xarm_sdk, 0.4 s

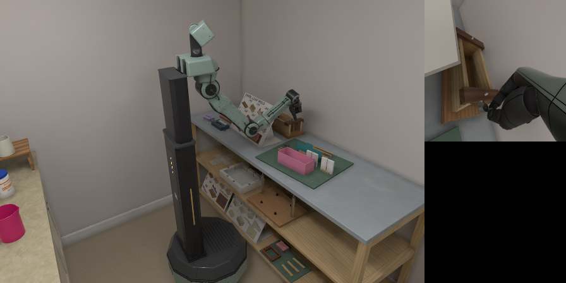R 765 55 171, 23 -5 -97, 64 76 11, 0, tips 20 49 148, 23 65 150, 8 54 76, -13 51 68. Base. Camera -575 -1562 1080, 35 81 -47, 91 -42 -5
arm.set_servo_cartesian([764.7, 54.7, 170.9, 173.3, 11.9, 138.6])
arm.set_gripper_position(0)
arm.move_thumb(19.8, 48.7, 148.1)
arm.move_index(23.2, 65.3, 150.3)
arm.move_middle(8.1, 53.8, 76.1)
arm.move_ring(-13.5, 50.7, 67.7)
base.move(0.0, 0.0, 0.0)

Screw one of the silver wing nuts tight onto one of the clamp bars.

arm.set_servo_cartesian([779.3, 71.3, 187.7, 171.9, 12.9, 115.1])
arm.move_thumb(21.5, 63.1, 143.0)
arm.move_index(24.5, 51.6, 145.0)
arm.move_middle(8.1, 53.8, 76.0)
arm.move_ring(-13.4, 50.3, 68.4)
